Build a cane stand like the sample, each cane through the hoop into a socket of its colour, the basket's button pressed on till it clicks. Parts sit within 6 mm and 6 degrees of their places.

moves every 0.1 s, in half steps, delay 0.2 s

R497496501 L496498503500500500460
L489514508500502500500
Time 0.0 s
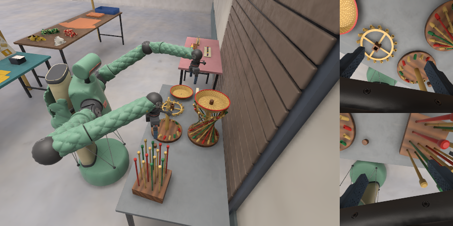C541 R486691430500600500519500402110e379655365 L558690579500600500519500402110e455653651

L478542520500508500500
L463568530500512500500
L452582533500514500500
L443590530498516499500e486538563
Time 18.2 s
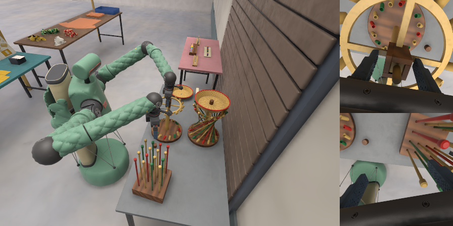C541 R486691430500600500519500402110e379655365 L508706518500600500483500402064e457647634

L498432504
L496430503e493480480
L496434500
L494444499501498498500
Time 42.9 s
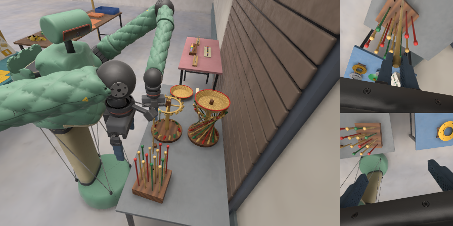C541 R471607338500600500492500400110e351571304 L489654416502597476599502517014e492555548

L579442543528490506500
L575440550530490507500e496492470
L569440553531488510500e494490465
L562444554531488510500
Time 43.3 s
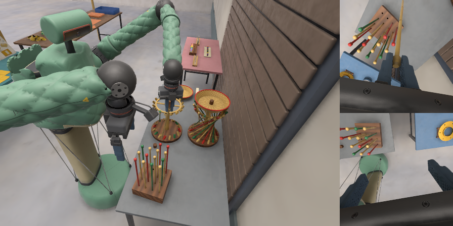C541 R471607338500600500492500400110e351571304 L508642423497600495597504524014e492556548

L553454554528490506500
L537478550522492505500
L520502543516494504500
L504520534
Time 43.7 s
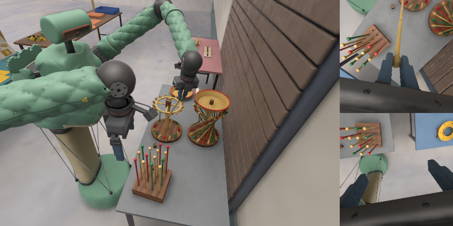C541 R471607338500600500492500400110e351571304 L522631433490598516595505532014e490552544

L495524522504500500500
L493516512
hold
hold
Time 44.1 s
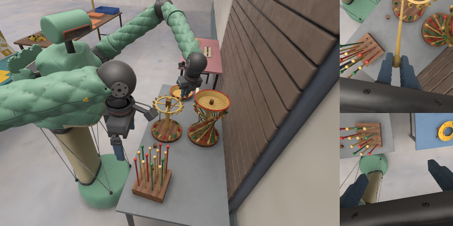C541 R471607338500600500492500400110e351571304 L525634440487596524594504535014e491554545

hold
L498498504
hold
L499498506
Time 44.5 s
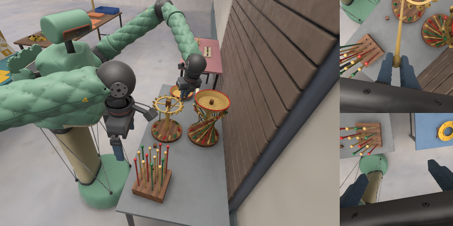C541 R471607338500600500492500400110e351571304 L524635440487596524594504535014e491554545

L498496508
L497496505
hold
hold
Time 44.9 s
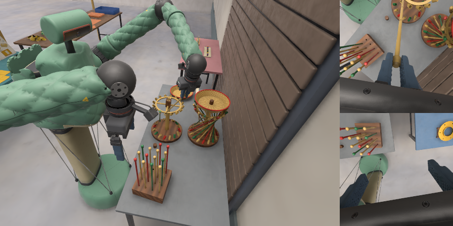C541 R471607338500600500492500400110e351571304 L525635441487596524594504535014e491554546

L493508510498500499500
L490520518496498500500e508510507
L488528526496498500500
L486534531
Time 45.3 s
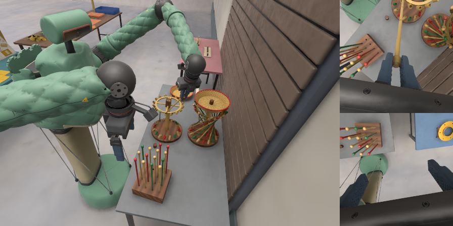C541 R471607338500600500492500400110e351571304 L524637442487596523594504535014e491554547

L479554539
L476570548
L473580554e516530525
L475580555e514528524
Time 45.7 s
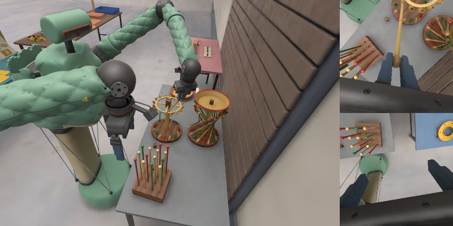C541 R471607338500600500492500400110e351571304 L521647449487597522593504536014e492556553

L472582555e516532525
L472580555e518536526
L474580556e519536524
L473582558e519538524
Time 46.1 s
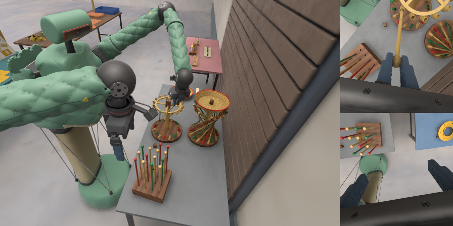C541 R471607338500600500492500400110e351571304 L516665460487597522593504536014e495561561

L474582556e518538521
L472582555e517540518
L475578555e517540518
L477572551e516538516
